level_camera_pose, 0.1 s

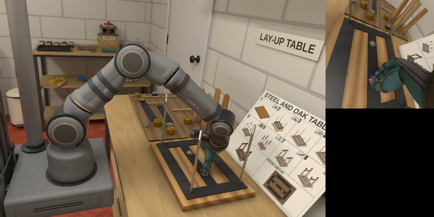R 195 520 700, -19 96 -23, 35 28 89, 17, tips 12 25 105, 20 54 105, 5 54 105. Base. Camera 571, 4 40 92, 100 -9 0
R549630425481596477535528589017t500500500i500500500m500500500 B500500500

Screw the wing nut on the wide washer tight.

R549631425472596494583528549017
